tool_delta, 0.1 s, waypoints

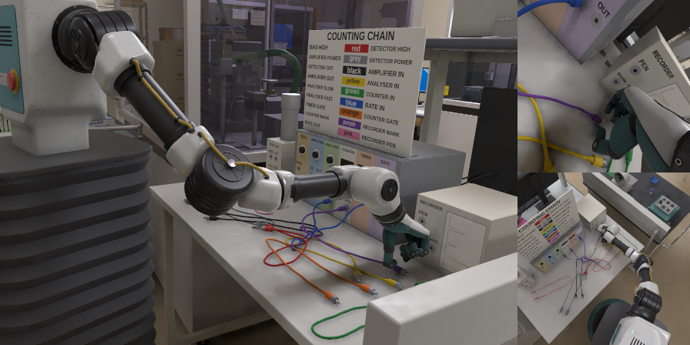R 325 445 867, 7 99 -10, 81 0 59, 15, tips 17 25 106, 17 68 107, 6 43 74, -10 41 66, -22 39 59. Base. Camera 1266, 1 27 96, 100 -3 0

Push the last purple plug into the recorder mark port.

R505506519500499499499t500500500i500500500m499500500r500500499l500500499 B500500500
